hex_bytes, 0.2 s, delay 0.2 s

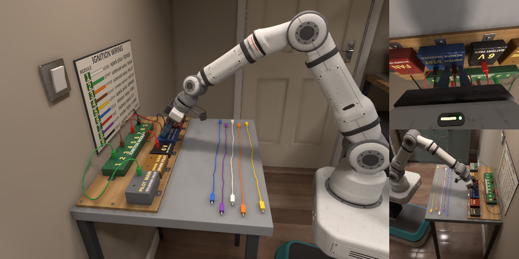R -132 440 849, -56 82 8, -13 0 -99, 22. Base. Camera 1350, -2 46 89, 100 4 0

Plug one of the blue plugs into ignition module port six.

80C8326137BC8D9956CDE800800800
